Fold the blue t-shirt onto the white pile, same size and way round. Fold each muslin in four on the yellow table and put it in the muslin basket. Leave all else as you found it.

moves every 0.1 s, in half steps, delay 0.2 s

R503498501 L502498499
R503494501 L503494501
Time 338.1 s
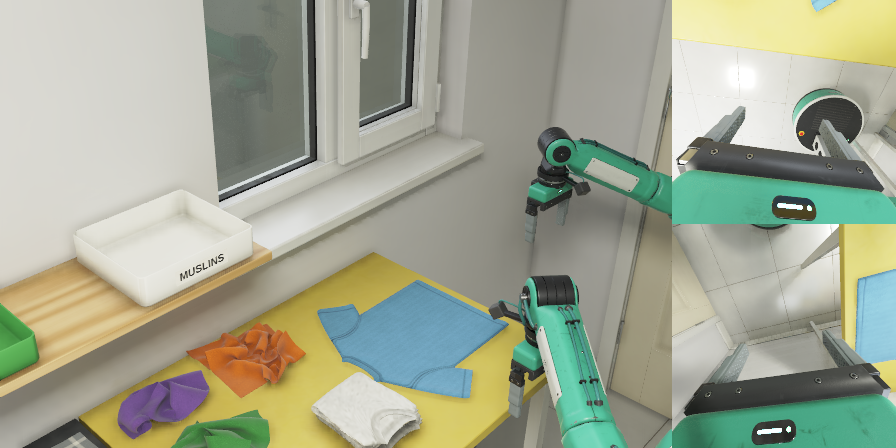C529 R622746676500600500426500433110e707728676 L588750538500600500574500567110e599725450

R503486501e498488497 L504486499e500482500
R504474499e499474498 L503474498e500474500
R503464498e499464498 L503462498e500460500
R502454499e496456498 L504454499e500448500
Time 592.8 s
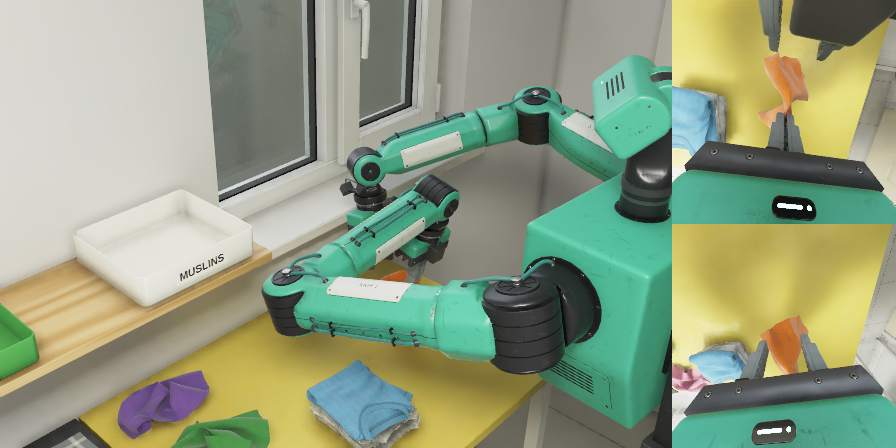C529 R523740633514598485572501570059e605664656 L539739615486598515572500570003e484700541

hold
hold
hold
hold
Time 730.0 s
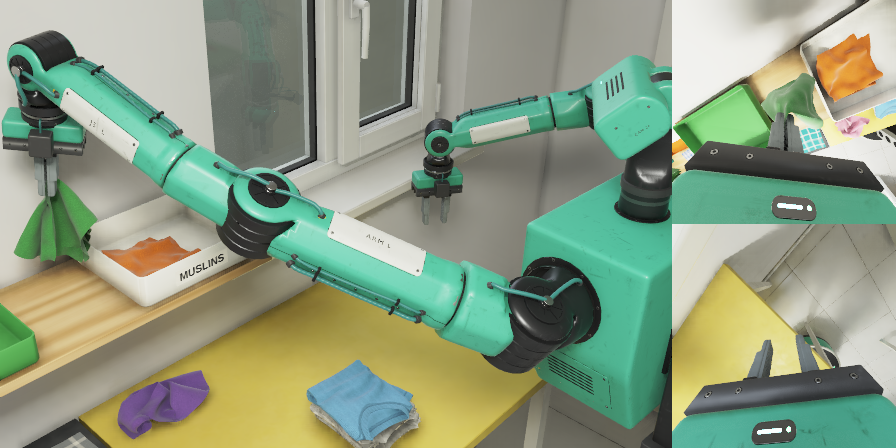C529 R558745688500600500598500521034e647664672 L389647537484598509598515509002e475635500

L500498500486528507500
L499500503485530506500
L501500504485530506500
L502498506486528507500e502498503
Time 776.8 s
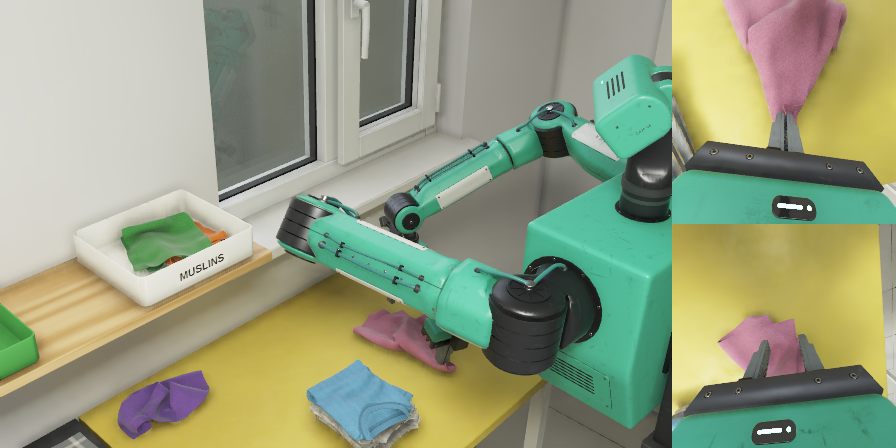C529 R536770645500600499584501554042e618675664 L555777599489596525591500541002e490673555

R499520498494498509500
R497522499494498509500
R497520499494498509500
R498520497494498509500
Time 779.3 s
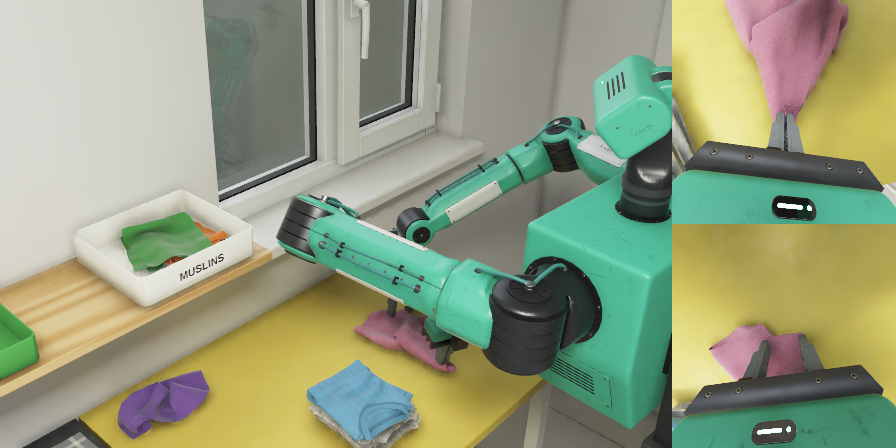C529 R536782646487599491581516556042e624684666 L555777599489596525591500541002e490673555

R515500507
R513500505
R511500505
hold
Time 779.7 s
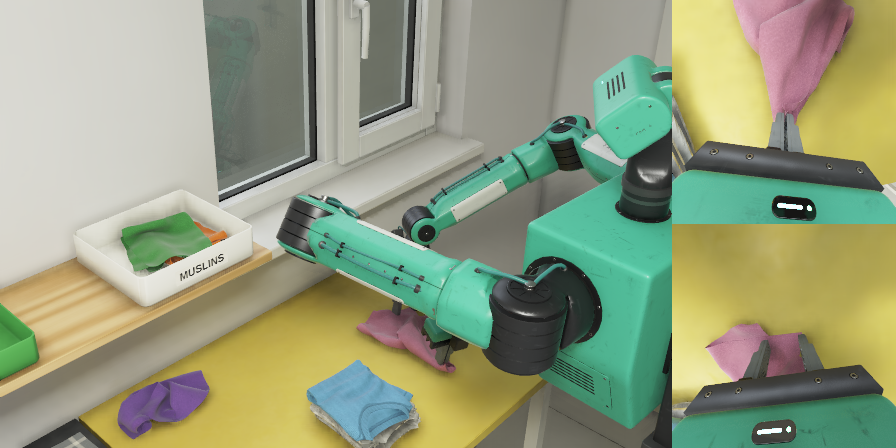C529 R539782648487599491581516556042e628684668 L555777599489596525591500541002e490673555

R503500501
hold
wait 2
R502500499497500502500
R502498499496500505500
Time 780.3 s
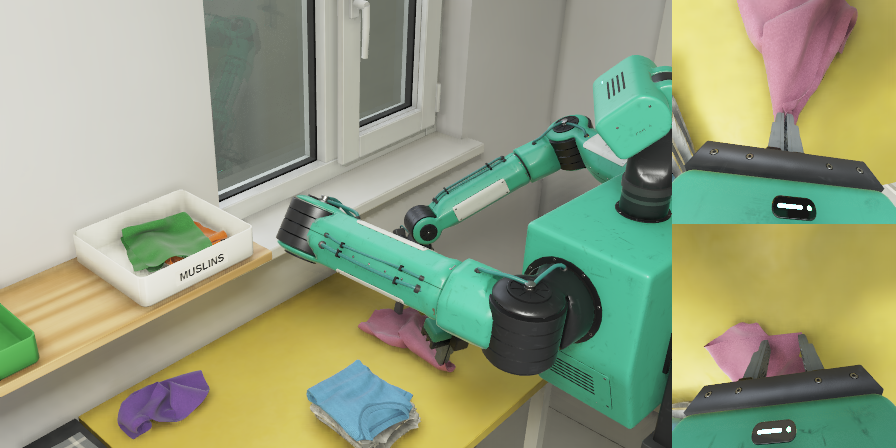C529 R540782649487599491581516556042e629684668 L555777599489596525591500541002e490673555

R502496499496500508500
R502496499494500509500
R502496499492500510500
R502496499492500513500
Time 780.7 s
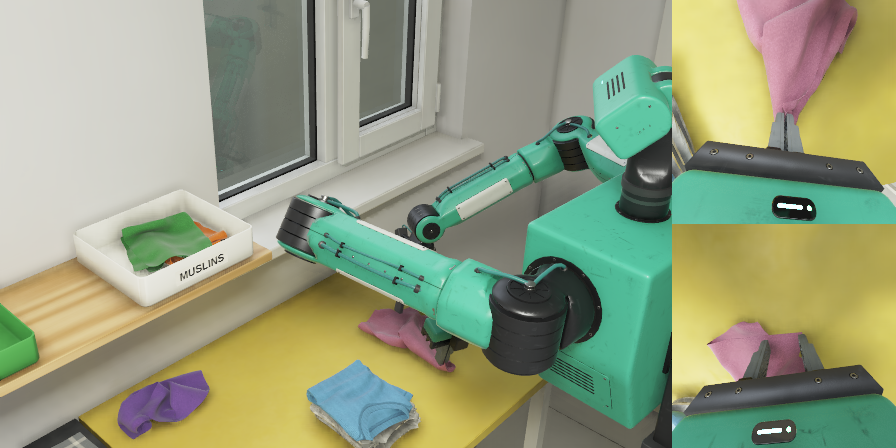C529 R540781649483598488581521555042e631685669 L555777599489596525591500541002e490673555

R503496498490500514500e528512505
R504496499492500513500
R507498500494500509500
R511498502495502506500
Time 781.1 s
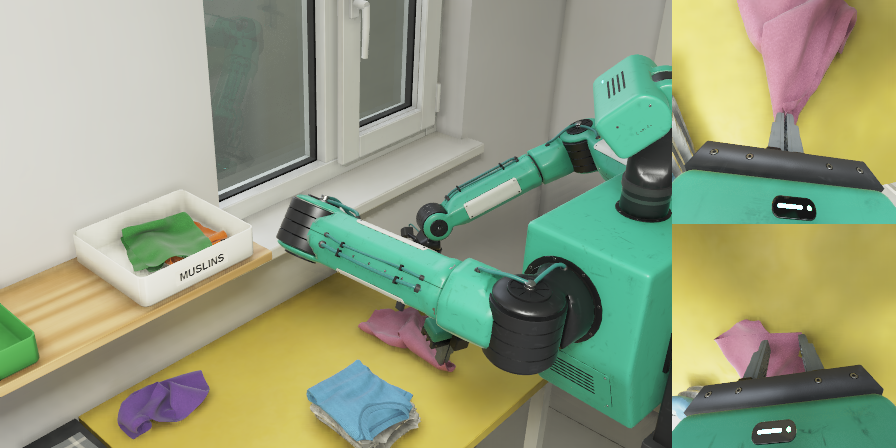C529 R541780649474595482578532554042e637687670 L555777599489596525591500541002e490673555

R519500504
R525500505500500500500
R525502505
R522502504
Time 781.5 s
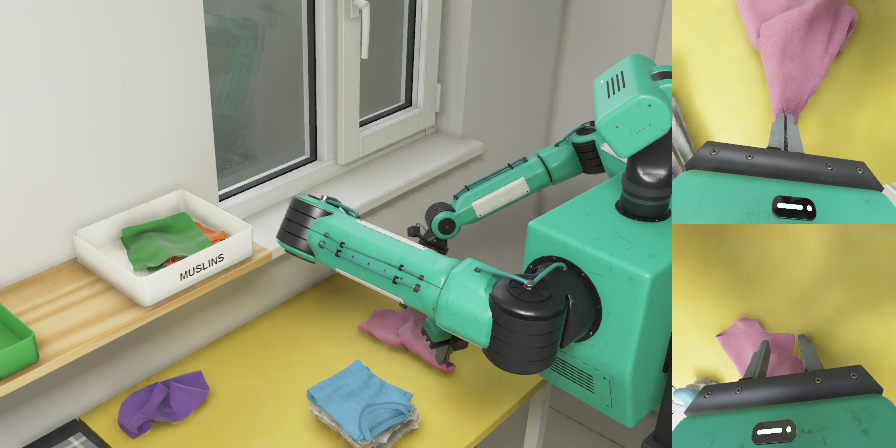C529 R543780650470593480577537552042e643688671 L555777599489596525591500541002e490673555

hold
hold
hold
R503504498504500492500
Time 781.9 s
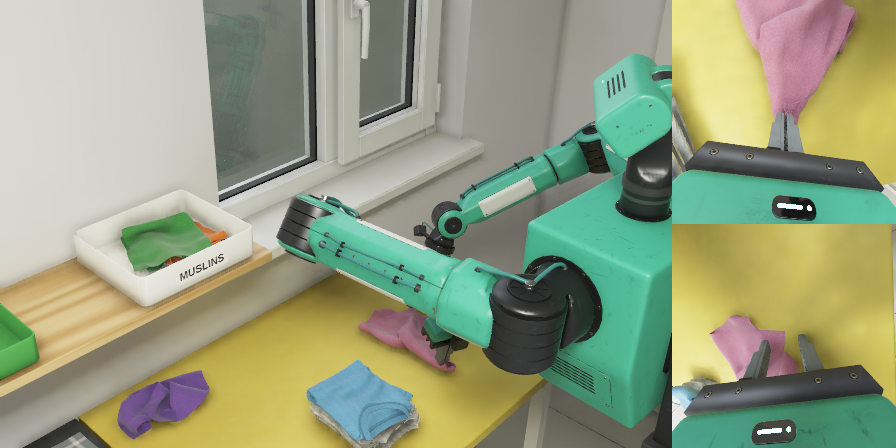C529 R546780651470593480577536552041e646688671 L555777599489596525591500541002e490673555

R503506498510500486500
R503508498512500479500e452480494
R503508498515500475500
R503508498518500473500
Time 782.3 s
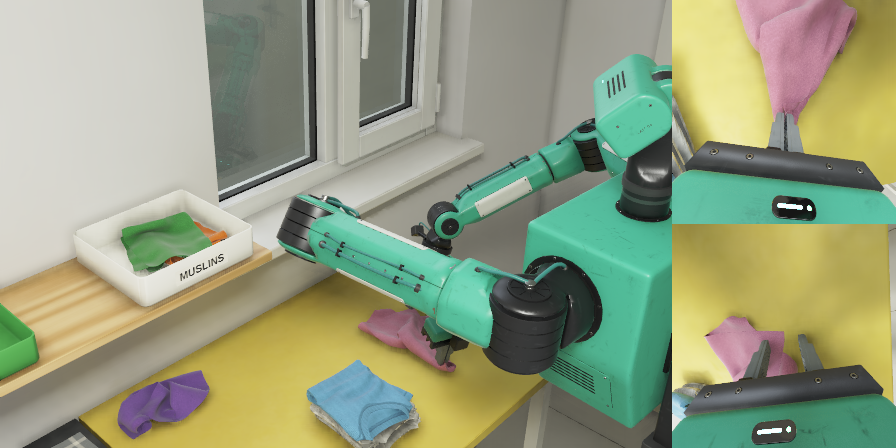C529 R546781651476596484579529554041e643687671 L555777599488596525591500541002e490673555

R502508499517500476500
R501506497515500480500
R501504497511500485500
R501502497506500491500
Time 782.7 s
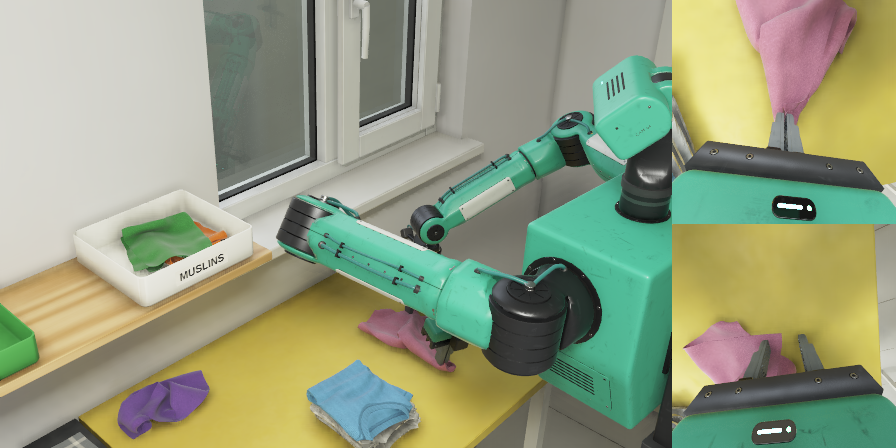C529 R547782651494600496582507556042e631682669 L555777599489596525591500541002e490673555

hold
hold
R498498497499500503500
R495492496496500505500
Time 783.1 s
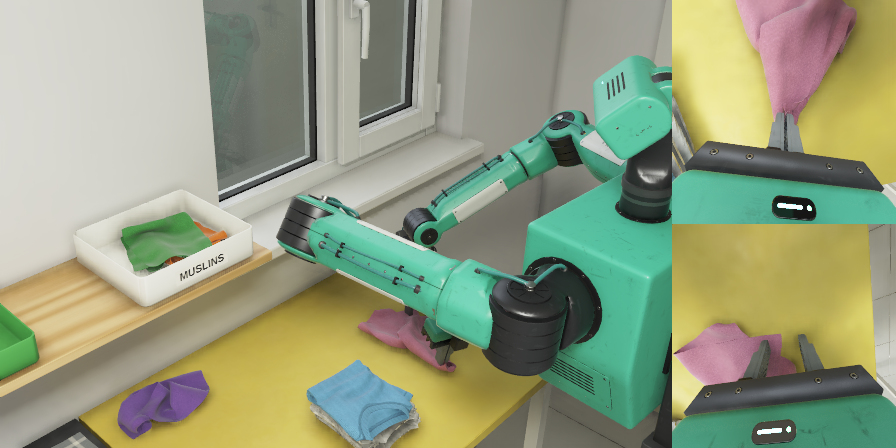C529 R547783651500600500583500556042e626681667 L555777599489596525591500541002e490673555

R492488496494500509500
R491484497494500512500
R492484496492500513500
R489486495489500515500
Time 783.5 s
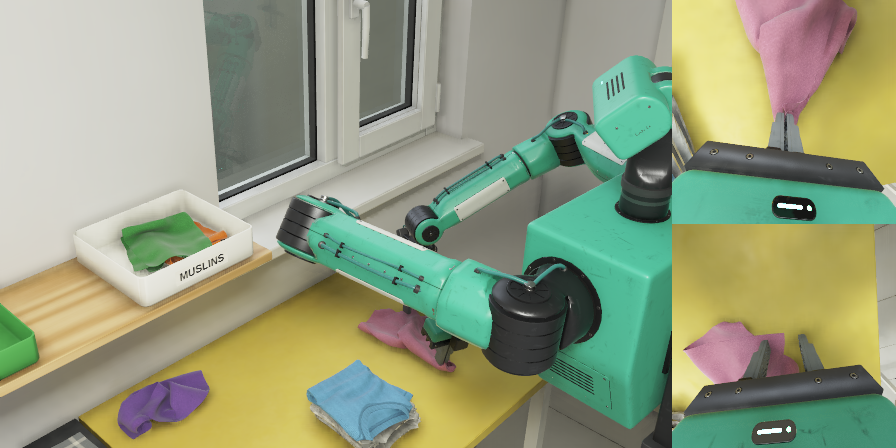C529 R545781650495600496582506556042e628682668 L555777599489596525591500541002e490673555

R489490495489500515500
R491494494489500515500e519514504
R492496491489500515500e519512504
R492498491491500516500
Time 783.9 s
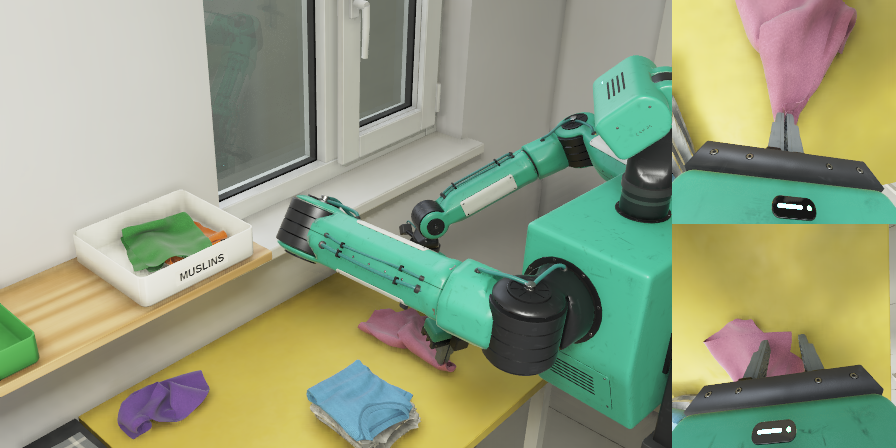C529 R543779650484598489581520555042e634683670 L555777599489596525591500541002e490673555

R493498493492500513500
R495498496492500513500
R498502497494500509500
R501504497496500505500
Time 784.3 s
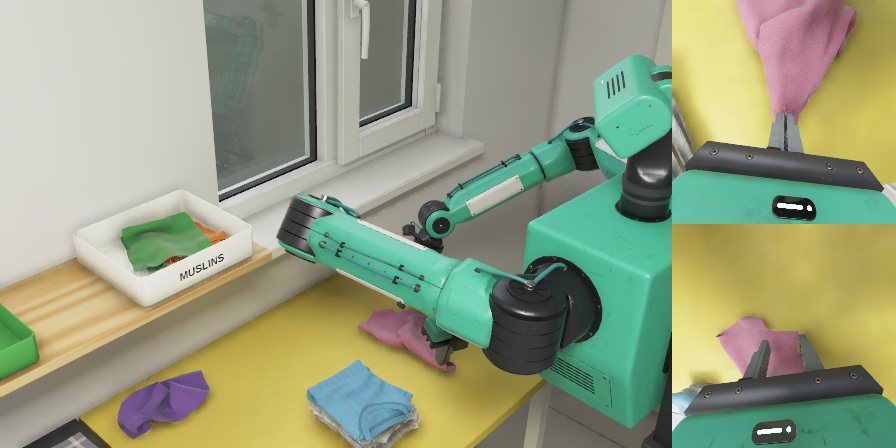C529 R541779649474595482578532553042e638686670 L555777599489596525591500541002e490673555

hold
hold
hold
R501500497
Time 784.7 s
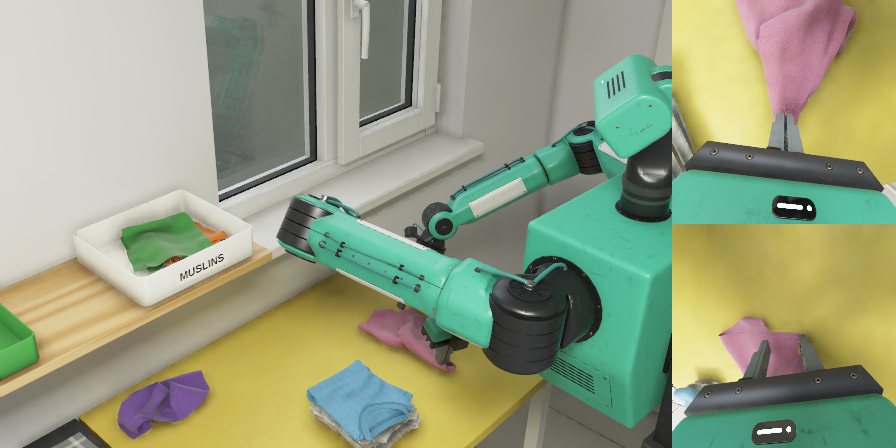C529 R541780649470593479577536553042e641688671 L555777599489596525591500541002e490673555

R501502497
R501504497
R499504498
hold
hold
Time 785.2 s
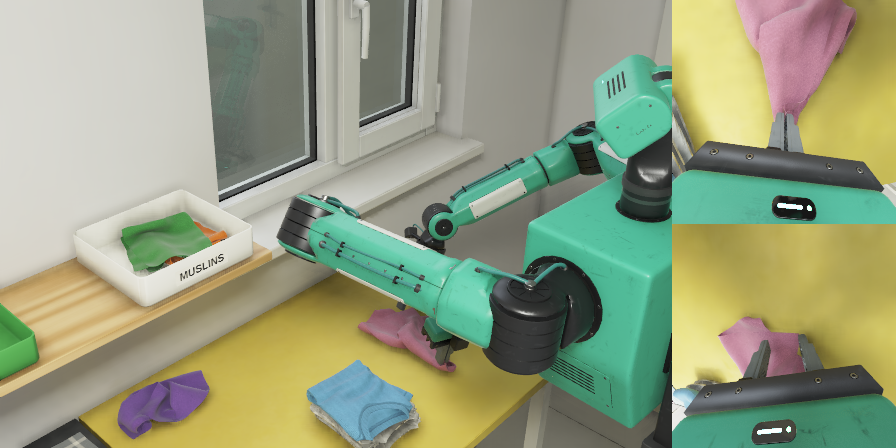C529 R541780648470593479577536553042e641688670 L555777599489596525591500541002e490673555

R503504501
R507504500
R511504502
R517504503
R521504505
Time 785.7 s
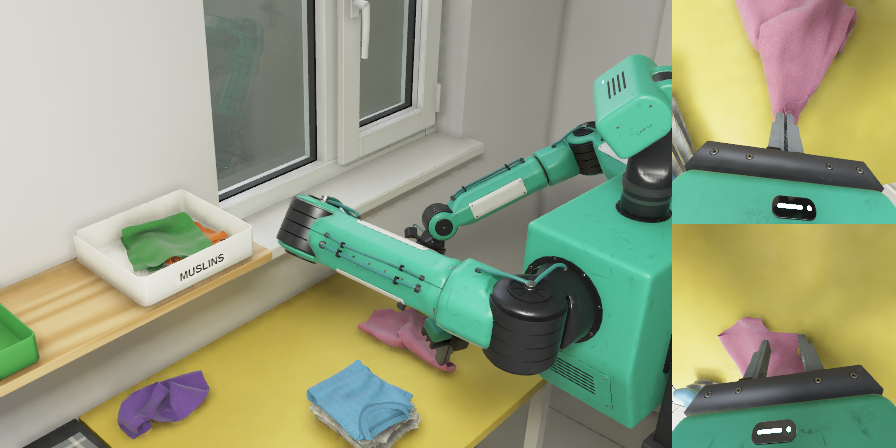C529 R541780649470593479577536553041e641688671 L555777599489596525591500541002e490673555

R522504504
R519504504
R518504502
R516504501
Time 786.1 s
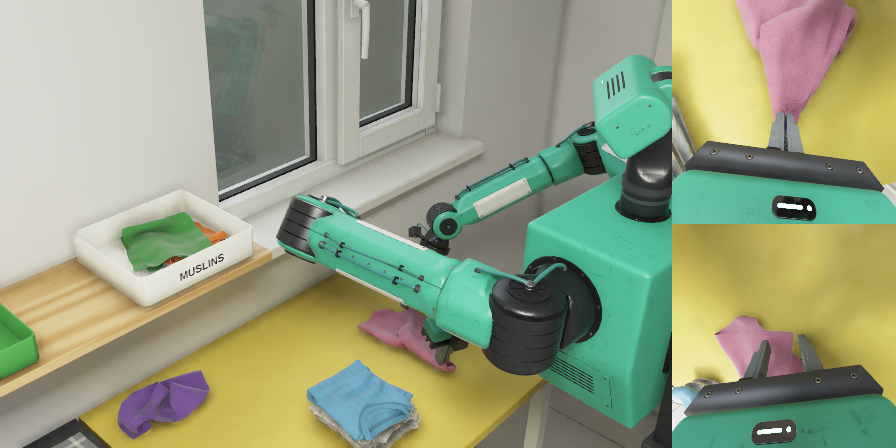C529 R544780650470593479577537553041e644688671 L555777599489596525591500541002e490673555

R513504501
R510504500
hold
hold
